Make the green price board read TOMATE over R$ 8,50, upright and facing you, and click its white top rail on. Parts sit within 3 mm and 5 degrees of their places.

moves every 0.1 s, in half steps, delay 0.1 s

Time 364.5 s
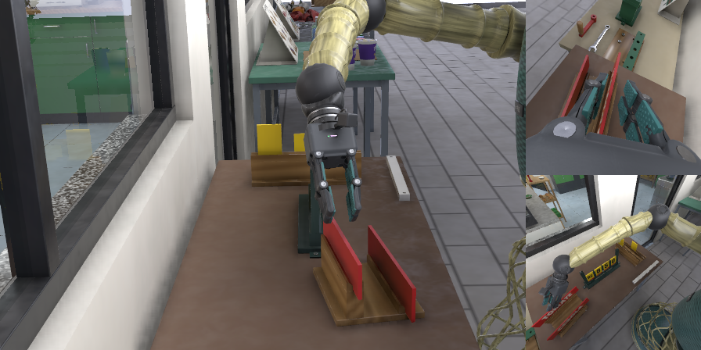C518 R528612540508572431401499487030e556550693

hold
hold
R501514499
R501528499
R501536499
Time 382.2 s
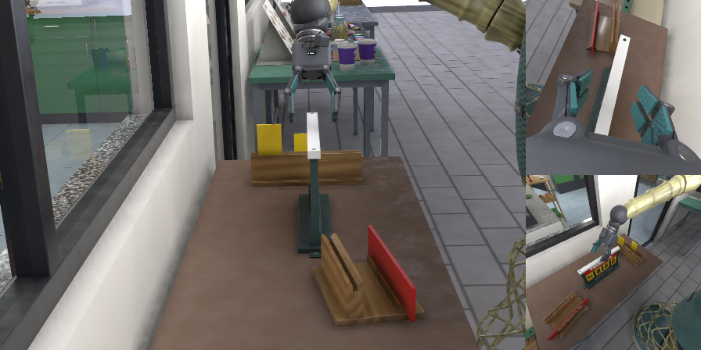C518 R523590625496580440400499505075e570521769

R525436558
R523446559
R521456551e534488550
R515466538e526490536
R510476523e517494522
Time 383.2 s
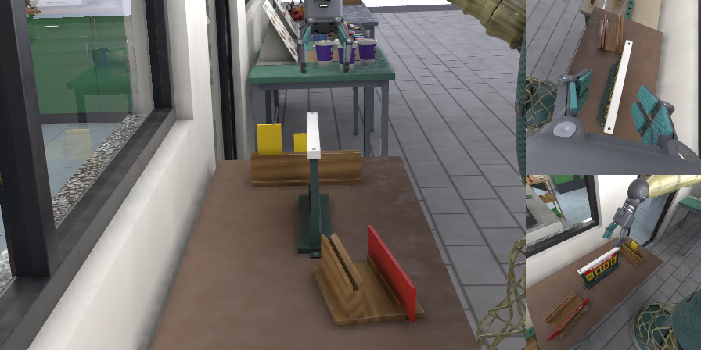C518 R531570643496580440400499505075e582515786

hold
hold
hold
hold
hold
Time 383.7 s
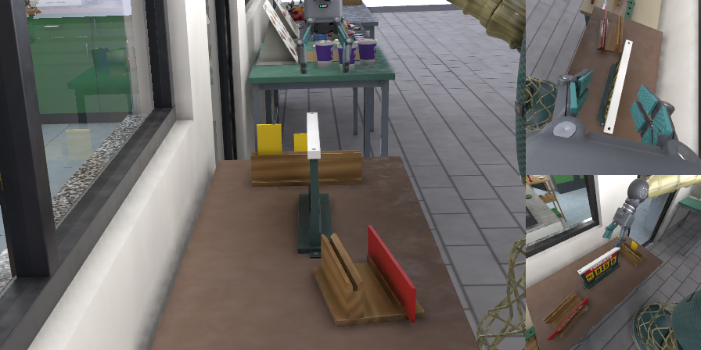C518 R531570643496580440400499505075e582515786

hold
hold
hold
hold
hold
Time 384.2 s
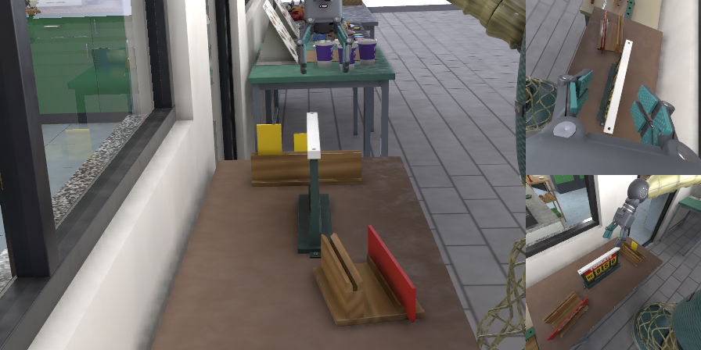C518 R531570643496580440400499505075e582515786

done
